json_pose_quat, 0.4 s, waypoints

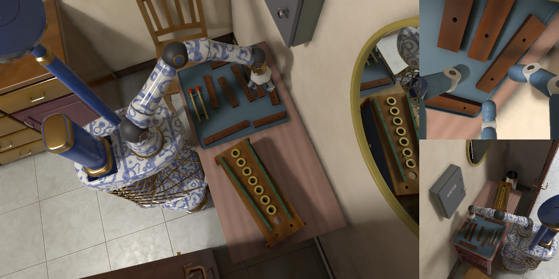R 648 104 106, 16 -1 -99, 99 0 16, 49, tips 0 -33 146, 28 16 146, -28 16 146. Base. Camera 341 -522 1400, -1 33 -94, 95 -29 -11
{"arm": {"position": [0.648, 0.104, 0.106], "rotation": [0.061, 0.706, 0.704, 0.054], "gripper": 0.049, "thumb": [0.000, -0.033, 0.146], "index": [0.028, 0.016, 0.146], "middle": [-0.028, 0.016, 0.146]}, "base": [0.000, 0.000, 0.000]}

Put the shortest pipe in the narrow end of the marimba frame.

{"arm": {"position": [0.647, 0.103, 0.106], "rotation": [0.061, 0.706, 0.704, 0.055], "thumb": [0.000, -0.032, 0.146]}, "base": [0.000, 0.017, 0.002]}
